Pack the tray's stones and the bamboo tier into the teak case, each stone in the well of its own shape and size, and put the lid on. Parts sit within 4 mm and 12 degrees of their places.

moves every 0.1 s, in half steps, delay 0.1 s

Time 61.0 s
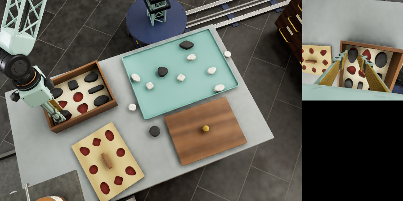C571 R396757323510597479457523587043e436621434

R502512500
R500508498
R500504498
hold
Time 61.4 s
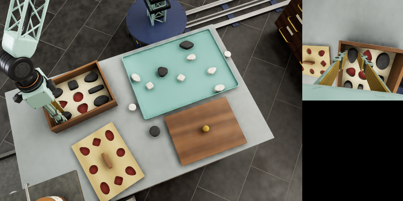C571 R396760323510597479458523587043e435622433

hold
hold
R500500500500500500515
R500500500500500500506
hold
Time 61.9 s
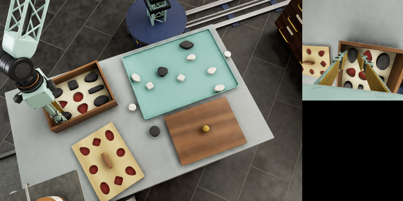C571 R396761323510597479458523587043e435623433

hold
hold
hold
R500498500
R500492502
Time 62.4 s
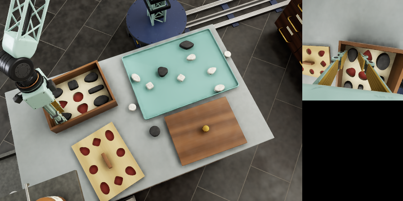C571 R396761323510597479458523587049e435623433

R500478502
R501460504
R509444502
R523438502502500500500
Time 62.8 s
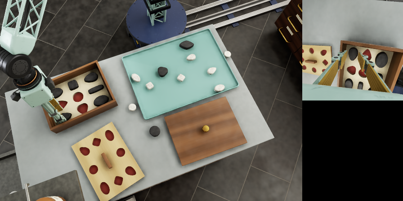C571 R396755323510597479458524587049e436620434

R546448497504500501518
R569464490507500503500
R591482486507502503500
R604494481507502503500
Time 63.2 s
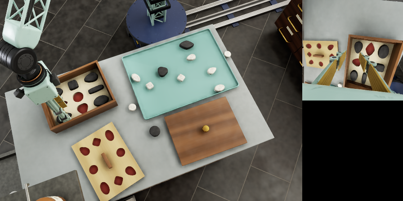C571 R410745322509598481458521588067e446610435

R611500482509502502500
R613504482508502500500
R613502482506502501500
R613500482506502501500
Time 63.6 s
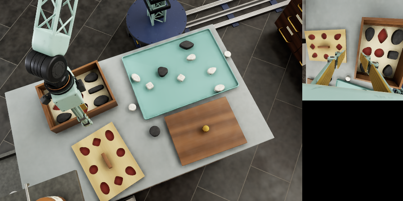C571 R430745318507599485459516590067e457609431

R612500480507502503500
R612504480507502503500
R613500482506502501500
R613500482506502501500
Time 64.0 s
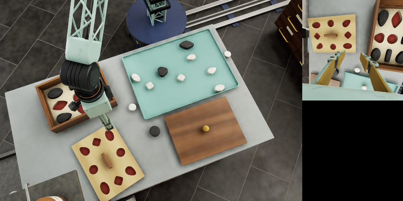C571 R453745315504599489460512591067e471609427

R611502482506502501500
R613504482506502501500
R610504480506502501500
R609506482507502503500
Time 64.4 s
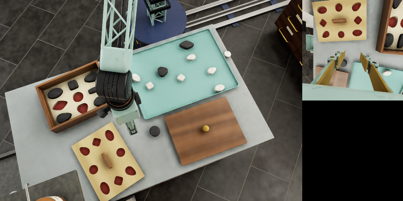C571 R479746310502600494462506592067e489613422

R599514484507502503500
R583528487506502501500
R557540491504502501500
R535544493502502500500
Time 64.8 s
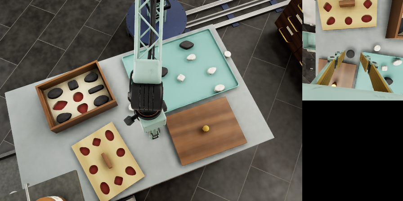C571 R496750307500600499464501593067e498618418

R516538497502500500500
R504526497
R500512500
hold
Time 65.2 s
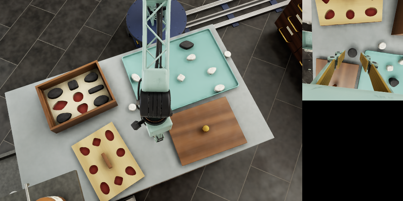C571 R499756307499600500464499593067e501625415

hold
hold
R500504500
R500510500
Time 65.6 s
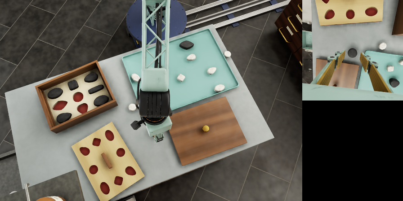C571 R499757307500600500464500593067e501625415

R500520500
R500528500
R500530500
R500524500
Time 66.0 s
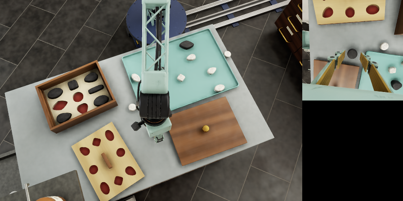C571 R499761307500600500464500593067e501627414

R500514500
R500508500
hold
R500500500500500500474
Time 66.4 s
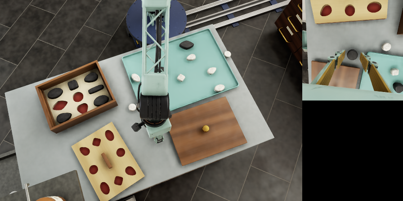C571 R499764307500600500464500593067e501628414

hold
hold
hold
hold
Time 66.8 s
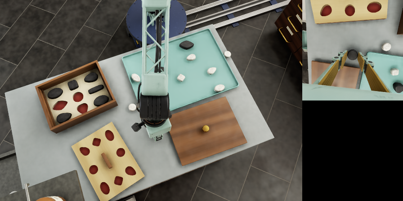C571 R499764307500600500464500593046e501629414

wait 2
R500496500
R500488500
R500468500
R498448500500502500500
R491430504500504500500
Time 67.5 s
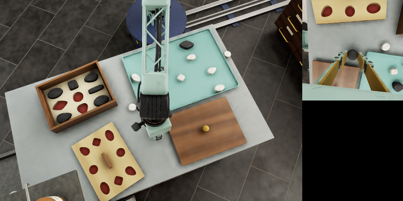C571 R499761307500600500464500593046e501627414

R479426508500506500500
R459438518502512500500
R438456529502518500500
R420476536502524498500
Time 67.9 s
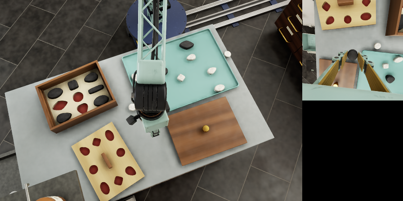C571 R493746310499600499470501595046e497615420

R409486543502528498500
R399494545502530500500
R397496545502532502500
R397496545502532502500
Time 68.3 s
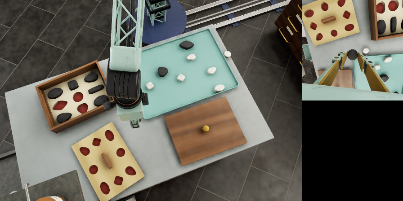C571 R473744318501600499490501600046e485607425

R399496545502530502500
R397496547502530502500
R397498547502530502500
R399498547502530502500
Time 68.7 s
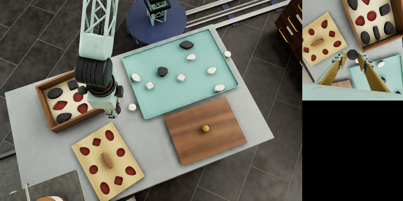C571 R452743328501600499513501599046e472602431

R399496547502530502500
R397496547502532502500
R399496545500532502500
R403500544500530502500
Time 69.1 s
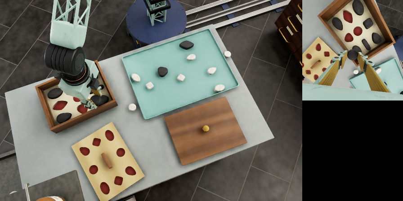C571 R431743338501600500535500593046e460599436

R410500540500528502500
R427502533502524502500
R448502525502518502500
R470504514503510504500
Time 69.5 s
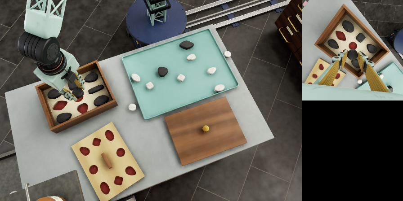C571 R415743345501600499551500586046e453599440

R485504507
R496502501500502502500
hold
hold
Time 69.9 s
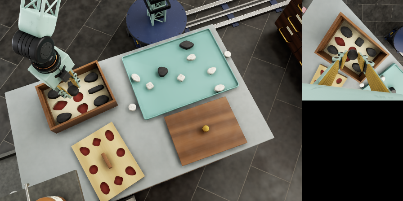C571 R411744347500600500555500583046e451599440

hold
R500506500
R500514500
R500536500
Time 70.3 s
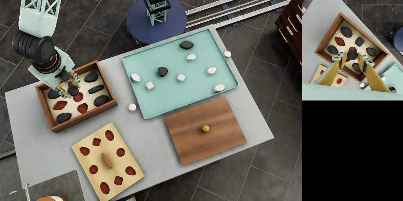C571 R411745347500600500556500583046e451600440

R500554500
R500562500
R498556500
R500538502
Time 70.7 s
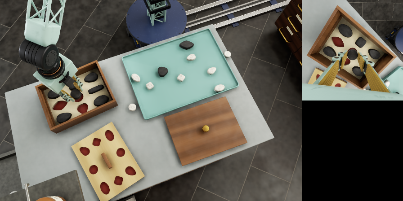C571 R411757347501600501556499583046e449606436

R500528500
R500518500
R500514500
R500510500
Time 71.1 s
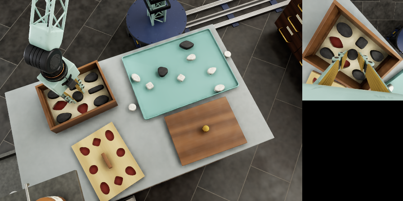C571 R411762347500600500556500583046e448608435

hold
hold
R500500500500500500515
R500500500500500500506
hold
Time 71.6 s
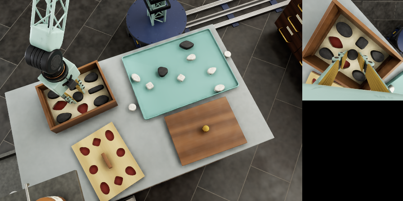C571 R411762347500600500556500583051e448609435

hold
hold
R500496500
R500488500
R500472500
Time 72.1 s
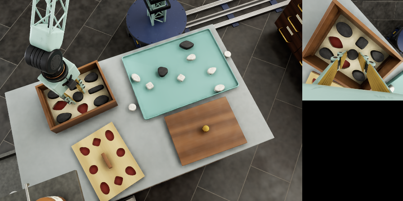C571 R411762347500600500556500583052e448608435

R504456501
R515442505500504500500
R531440510500510500500
R553454518502518500500
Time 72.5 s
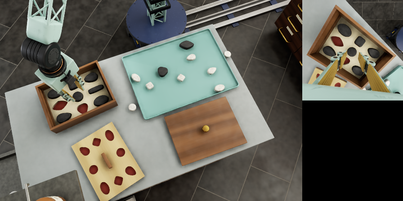C571 R413752347500600499557501582052e450603438

R572470524502524500517
R589488529502528500500
R598496533502532500500
R603502535502534500500
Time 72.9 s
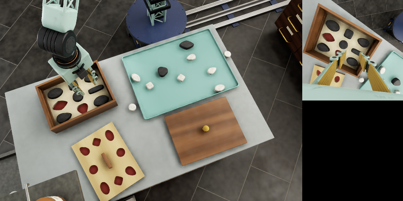C571 R428747353499600499571501570064e459592442

R605502534504534497500
R605502536504534497500
R603502535502532498500
R605502536502532498500
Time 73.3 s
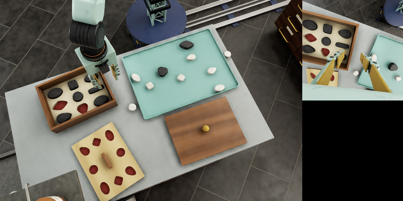C571 R450747360499600499587502550069e471584445

R603500535502534498500
R605502534503534495500
R605502534503534495500
R603502535504534497500
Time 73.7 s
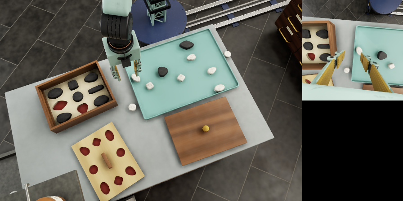C571 R472748367499600499596501527069e484578448

R603502535502532498500
R603504535502532498500
R600504533501534496500
R589514529501532496500
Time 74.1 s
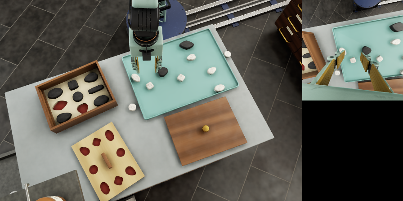C571 R493748374498600499600502503069e497574451

R575520526501530496500
R553526518502524498500
R533528510502518498500
R515524505502512498500
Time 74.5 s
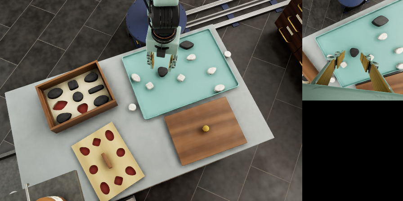C571 R507752379498600499598501483069e506573451

R505514503501506496500
R500504500
hold
hold
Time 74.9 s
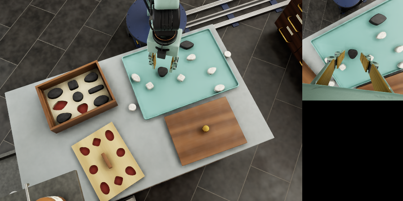C571 R508755379500600500598500479069e507575449

hold
R500504500
R500510500
R500522500
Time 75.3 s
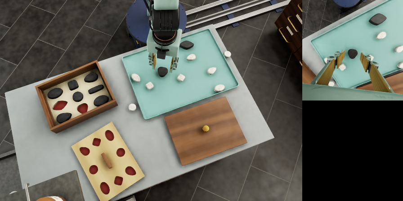C571 R508756379500600500598500479069e506575449

R500528500
R500530500
R500524500
R500514500
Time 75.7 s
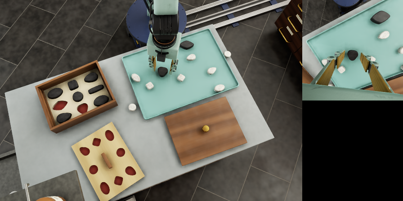C571 R508762379500600500598500479069e507579445

R500506500
hold
R500502500500500500474
hold
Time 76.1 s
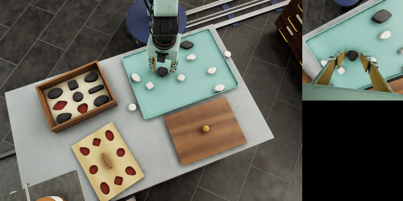C571 R508763379500600500598500479069e507579445

hold
hold
hold
hold
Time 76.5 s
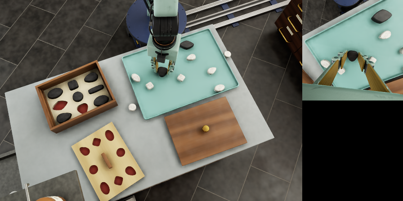C571 R508763379500600500598500479047e507580445

R502498500500500500495
R500494500
R500486500
R498468500
R496452499
R484438493500498500500
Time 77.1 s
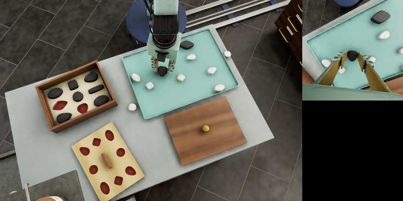C571 R508760379500600500598500479047e507578446

R470436484502494500500
R445448472502488500500
R425468462502484500500
R409486455500482500500
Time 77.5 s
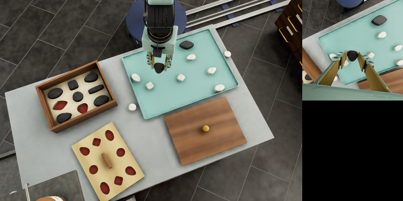C571 R502747376500600500599500483047e503572452

R402492450500480502500
R398496449498480502500
R398498447496480503500
R398496449496480503500
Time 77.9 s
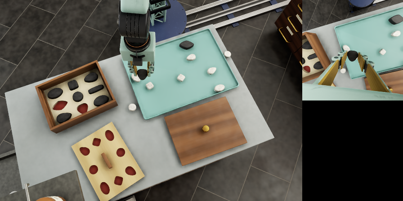C571 R483745366501600502600499497047e491577448

R398498449496478503500
R398498449497478505500
R396498447497480505500
R398496447496480503500
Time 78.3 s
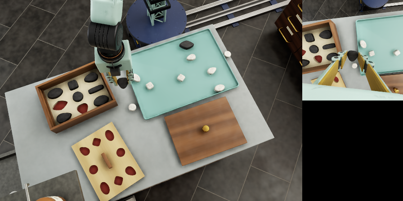C571 R459744355501600501599499515047e476586442

R398496449498480502500
R398496449496480503500
R400498449496478503500
R403500452496480503500
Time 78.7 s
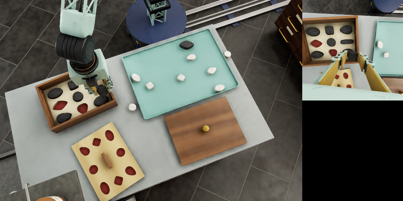C571 R440743345501600502596498528047e467594438

R409502453496482503500
R425504462496484503500
R445504472496488503500
R468504484497492505500
